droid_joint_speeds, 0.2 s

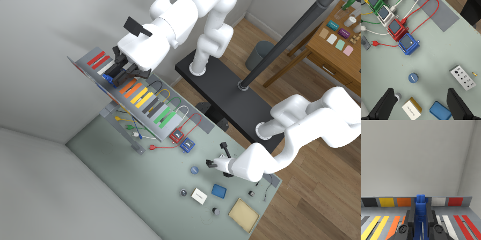R joints 19 -4 -11 91 -27 9 27, 677 -226 723, 99 8 -9, 8 -100 0, 18. L joints -4 0 14 127 25 49 -132, 514 192 205, 5 -34 -94, -80 55 -24, 89. Camera 760 20 1115, -28 -13 -95, -71 70 11

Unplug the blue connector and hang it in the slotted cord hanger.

[0.00, 0.02, 0.00, -0.02, 0.00, 0.00, 0.01, 0.68, 0.00, 0.00, 0.00, 0.00, 0.00, 0.00, 0.00, 0.00]
